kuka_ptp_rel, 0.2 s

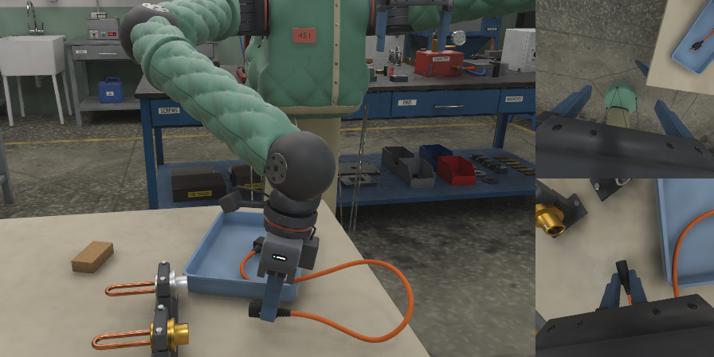R joints 89 22 -107 56 -90 80 138, 1027 -215 891, 1 -18 -98, -97 23 -5, 17. L joints 103 41 -85 119 105 -97 79, 635 94 1204, 0 0 -100, 0 -100 0, 110. Torso joints 698. Camera 1609 -268 1299, -93 8 -35, 8 100 0

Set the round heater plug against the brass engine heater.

R: PTP_REL {A1 1.11, A2 1.80, A3 -0.27, A4 2.49, A5 -3.24, A6 -4.28, A7 -0.60}
R: GRIP(0.0)
L: PTP_REL {A1 -0.02, A2 0.01, A3 -0.01, A4 -0.05, A5 0.00, A6 -0.01, A7 -0.04}
